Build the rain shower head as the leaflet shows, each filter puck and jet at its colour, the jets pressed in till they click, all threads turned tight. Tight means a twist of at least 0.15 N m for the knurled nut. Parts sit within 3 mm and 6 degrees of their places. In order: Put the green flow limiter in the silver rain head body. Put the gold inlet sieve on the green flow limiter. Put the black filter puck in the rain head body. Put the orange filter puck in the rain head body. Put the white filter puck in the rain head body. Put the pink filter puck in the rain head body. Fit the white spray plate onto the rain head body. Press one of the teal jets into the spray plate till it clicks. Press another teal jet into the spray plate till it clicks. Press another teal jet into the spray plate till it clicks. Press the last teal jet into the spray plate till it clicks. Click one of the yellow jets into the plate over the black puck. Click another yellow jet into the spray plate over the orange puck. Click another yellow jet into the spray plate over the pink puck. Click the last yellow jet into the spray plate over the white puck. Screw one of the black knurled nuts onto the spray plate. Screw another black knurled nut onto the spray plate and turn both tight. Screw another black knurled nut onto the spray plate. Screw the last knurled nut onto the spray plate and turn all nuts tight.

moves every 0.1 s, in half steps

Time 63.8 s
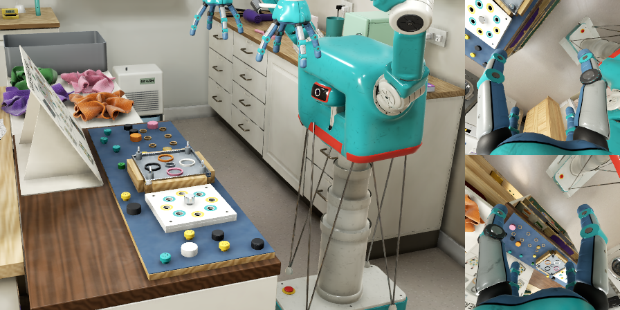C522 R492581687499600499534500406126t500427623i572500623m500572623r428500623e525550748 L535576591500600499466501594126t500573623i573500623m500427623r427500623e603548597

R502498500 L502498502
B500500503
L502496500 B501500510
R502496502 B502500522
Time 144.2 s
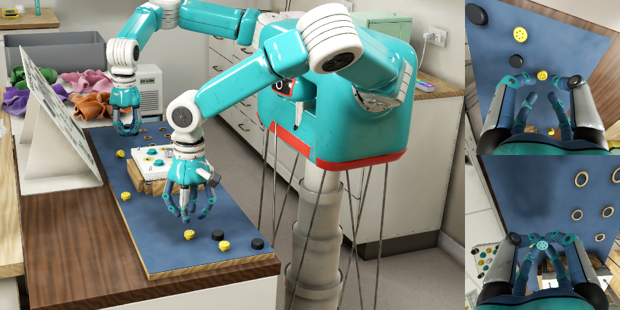C522 R436638630500600500586500448015t500485622i514500622m500514622r486500622e454569699 L483641519500600499482499402029t500522623i522500623m500479623r478500623e543548506

R567468434500512500500
R567468434500510500500
R567470434500510500500
R569472433500510500500
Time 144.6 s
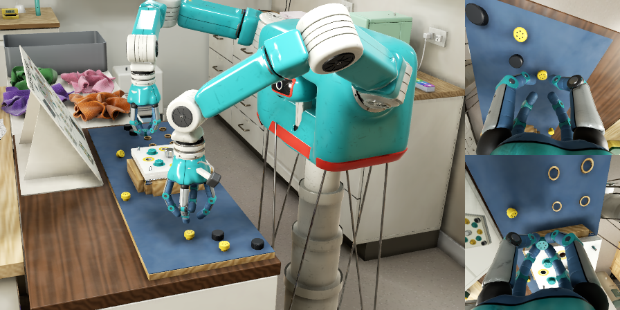C522 R450632615500600500581500441015t500485622i514500622m500514622r486500622e454566688 L483641519500600499482499402029t500522623i522500623m500479623r478500623e543548506

R571472433500512500500e509478436
R571474433500512500500e513478434
R569480433500510500500e516484431
R569490433500510500500
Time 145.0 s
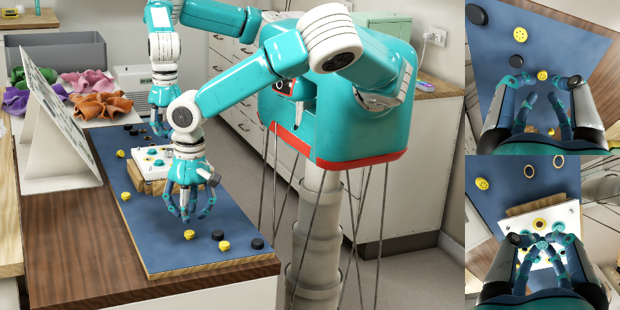C522 R465628601500600500576500435015t500485622i514500622m500514622r486500622e456562674 L483641519500600499482499402029t500522623i522500623m500479623r478500623e543548506

R566498436498510500500
R560504443498510500500
R548510455500512500500i479499488m500479488r521499488
R534514467500510500500
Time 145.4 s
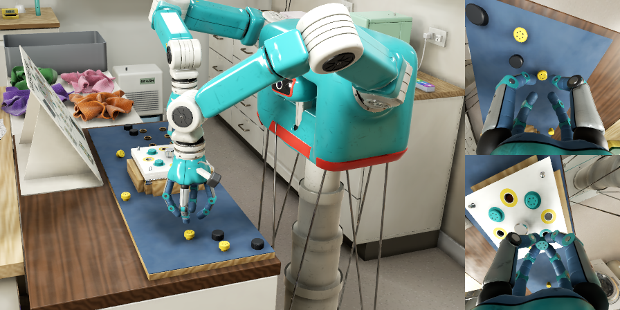C522 R477629590500600500570500429015t500485622i514500622m500514622r486500622e461563660 L483641519500600500482499402029t500522623i522500623m500479623r478500623e543548506

R518510483500506500500
hold
Ri480499488m500480488r520499488
Ri480499488r520499488
R502500502i481499489r520499489
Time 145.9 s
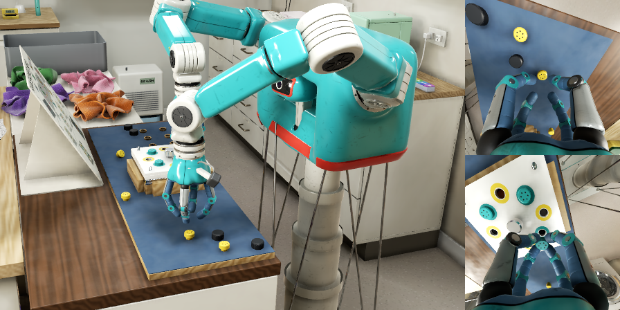C522 R478631588500600500569500428015t500485622i514500622m500514623r486500622e462564658 L483641519500600499482499402029t500522623i522500623m500479623r478500623e543548506

R502512502i481499489r520499489
R502524502e499508496
R502528502
R502520500t500510495i485499492m500485492r515499492
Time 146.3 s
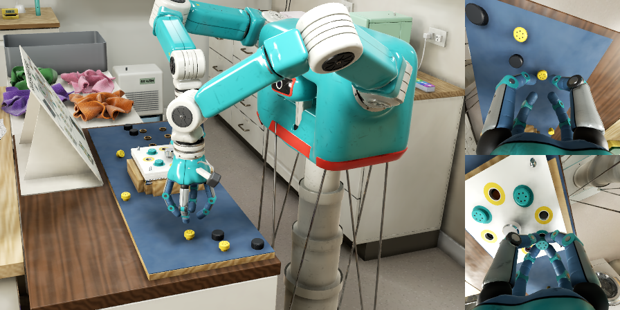C522 R478635589500600500569500428015t500485622i514500622m500514623r486500622e461565657 L483641519500600500482499402029t500522623i522500623m500479623r478500623e543548506

R502514500t500503499i495500498m500495498r505500498
R502506500t500499500i501500500m500501500r499500500
R502500502t500498500i502500500m500502500r498500500
R502496502t500497500i503500500m500503500r497500500
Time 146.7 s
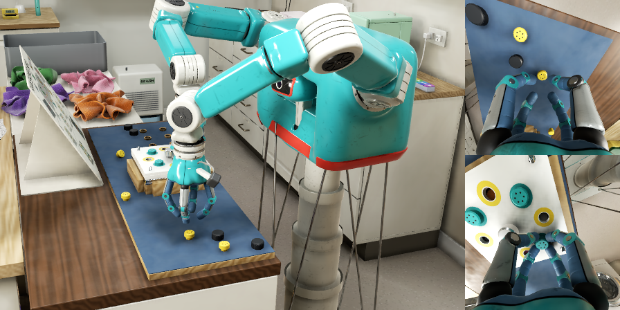C522 R478637588500600500569500428019t500483623i516500623m500516623r484500623e461567657 L483641519500600500482499402029t500522623i522500623m500479623r478500623e543548506

R502484502t500496500i504500500m500504500r496500500
R502472500t500504500i496500500m500496500r504500500 L502502502
R500476500t500504500i496500500r504500500 L502524502
Rt500505500i495500500r505500500 L502546502
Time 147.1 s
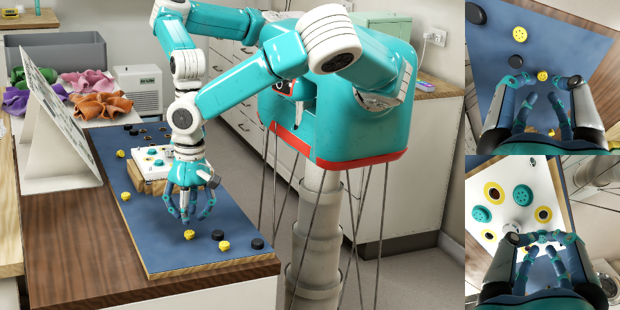C522 R478634588500600500569500428018t500484623i516500623m500515623r484500623e461565657 L483643519500600500482499402029t500522623i522500623m500479623r478500623e542549506

Rt500505500i495500500m500496500r504500500 L500546500
R502502502t500512494i482500490m500482490r518500490 L500534500t500495499i497500500m500503500r503500500
R502512502t500502500i498500500m500498500r502500500 L502518500i496500500m500504500r504500500
R502522502t500507496i488500493m500488493r512500493 L502508502t500495500m500504500r504500500
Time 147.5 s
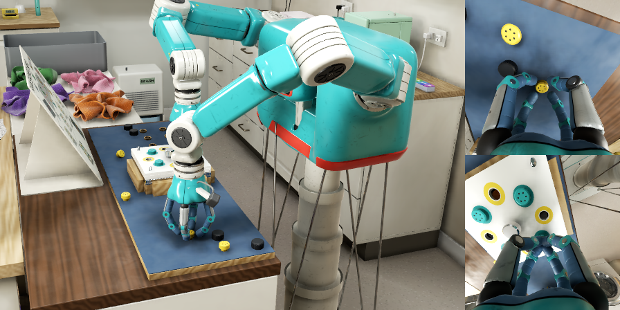C522 R478635589500600500569500428002t500492621i507500620m500507621r493500620e461566657 L483651519500600500482500402024t500518623i520500623m500481623r480500623e539553506

R502520500t500497502i504500502m500504502r496500502 Lt500497500i496500500m500504500r505500500
R502516502t500498501i502500501m500502501r498500501 L502496500t500501500i499500500m500501500r501500500
R502508502i504500502m500503502r496500502 L502486498t500491495i486500493m500514493r514500493
R502496502t500496501i505500502m500505502r495500502 L499472504t500481488i473500482m500528482r527500482
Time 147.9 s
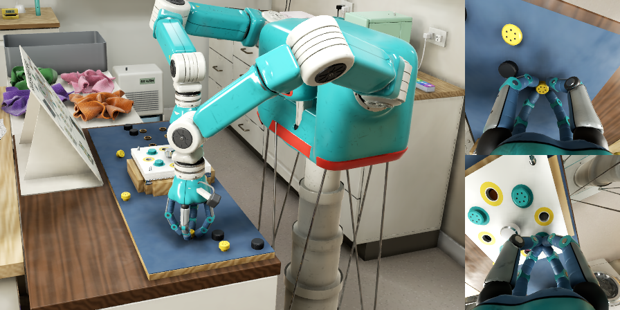C522 R478636588500600500569500428004t500490622i508500621m500507621r492500620e461566657 L483651519500600499482499402017t500515622i516500622m500484622r485500622e540553506

R502484502t500496502i506500503m500506503r494500503 L490464528500504500500t500474482i465500472m500535471r535500472
R499474504t500497501m500506502 L479462553500508500500t500474481i465500471m500535470r535500470
R487464520m500503501 L471462577500508500500t500474481i465500471m500535470
R471460538500498500500i501500500e488474544 L466462588500508500500r534500471
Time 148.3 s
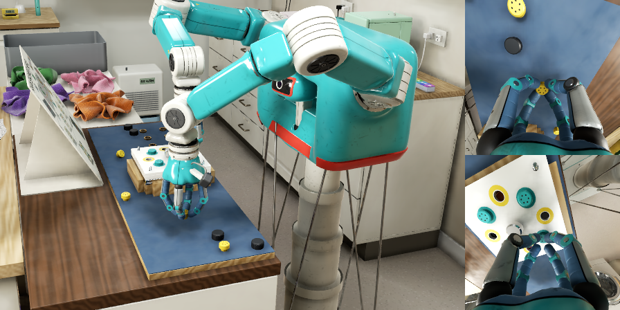C522 R477632590500600500569500428014t500486623i513500623m500513623r487500623e461564659 L479643529500600500478500402014t500513621i514500621m500486621r487500621e537549511

R458470557500496500500e483476563 L465464592500510500500
R449482570500494500500 L465466592502508500500
R446490574 L463468592500508500500
R446494574500496500500 L463470592500508500500t500475482i466500472m500535471r534500472
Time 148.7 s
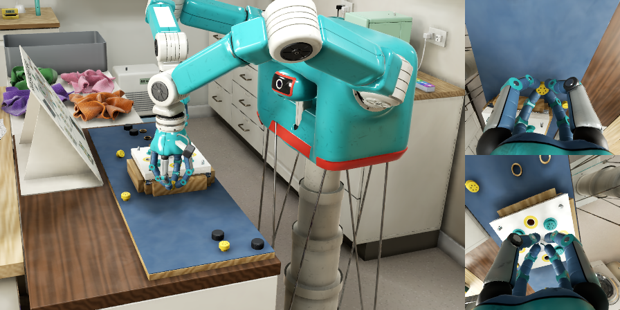C522 R466627604500600500571500430014t500486623i513500623m500514623r487500623e457561674 L470637548500600500472500404014t500513621i514500621m500486621r487500621e528547522

R446498574500496500500 L465472592500510500500
R446500574500496500500e493502578 L463474594502510500500
R446502574500496500500e498500571 L463478592500508502500
R446504574500496500500e500506569 L463484592500508502500
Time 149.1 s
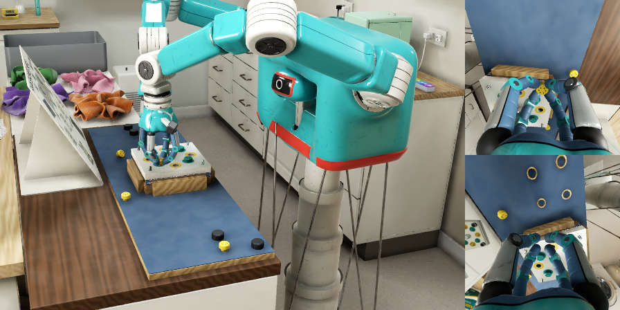C522 R454628620500600499574500432014t500486623i514500623m500514623r487500623e455562691 L461632568500600500466500406014t500513621i514500621m500486621r487500621e519548536

R449508570502496500500e501510563 L464492588500508500500
R455510563502496500500e504508554 L467500581502508500500
R463510550500496500500 L475504564500508500500
R475510536500496502500 L484504547500508500500
